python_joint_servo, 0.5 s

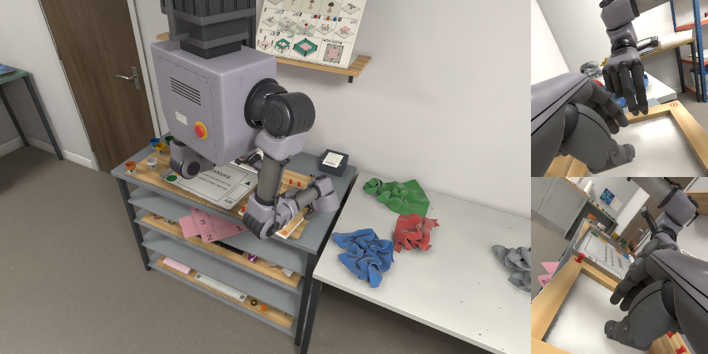R joints -12 -6 99 55 -92 -94, 280 -43 85, -2 41 -91, -5 91 41, 21, tips 14 29 124, 22 65 126, 5 65 125, -11 40 66, -27 37 60. L joints -11 -2 101 60 -88 -66, 296 56 108, -21 -46 -86, -35 86 -37, 22, tips 14 -28 124, 22 -65 125, 5 -65 125, -11 -40 66, -27 -38 59. Torso joints 737. Base. Camera -500 -672 1019, 57 55 -61, 70 -71 2
right.servo_j([-0.206, -0.111, 1.734, 0.954, -1.611, -1.647])
right.gripper.move(0.021)
right.move_thumb(0.014, 0.029, 0.124)
right.move_index(0.022, 0.065, 0.126)
right.move_middle(0.005, 0.065, 0.125)
right.move_ring(-0.011, 0.040, 0.066)
right.move_little(-0.027, 0.037, 0.060)
left.servo_j([-0.190, -0.042, 1.765, 1.047, -1.537, -1.151])
left.gripper.move(0.022)
left.move_thumb(0.014, -0.028, 0.124)
left.move_index(0.022, -0.065, 0.125)
left.move_middle(0.005, -0.065, 0.125)
left.move_ring(-0.011, -0.040, 0.066)
left.move_little(-0.027, -0.038, 0.059)
torso.move(0.737)
base.move(0.000, 0.000, 0.000)

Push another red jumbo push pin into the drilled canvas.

right.move_thumb(0.015, 0.029, 0.124)
right.move_ring(-0.012, 0.040, 0.066)
right.move_little(-0.027, 0.037, 0.059)
left.servo_j([-0.203, -0.045, 1.742, 1.118, -1.553, -1.140])
left.move_middle(0.005, -0.066, 0.125)
left.move_ring(-0.012, -0.040, 0.066)
